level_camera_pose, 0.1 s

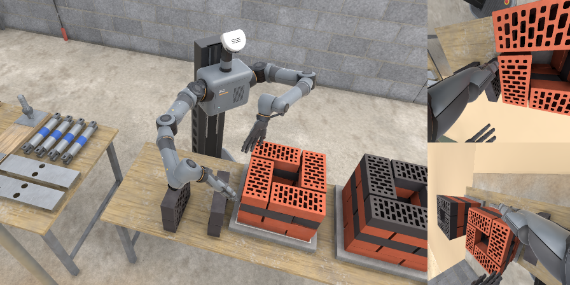R 125 975 752, 79 12 61, 25 84 -49, 28, tips 58 103 74, 33 143 97, 6 153 102, -21 141 101. L 272 1019 946, 13 47 -87, 48 -80 -36, 28, tips 58 -103 74, 33 -143 96, 6 -153 101, -22 -144 97. Base. Camera 1455, 3 72 69, 100 -5 0
R531744438579512561525584451028t500500500i500500500m500500500r500500500 L568755487513547413548420464028t500500500i500500500m500500500r500500500 B500500500

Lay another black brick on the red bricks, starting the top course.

R527746434582509557520588457028r500503496 L561760489520551416558425468028i500501501r500499500
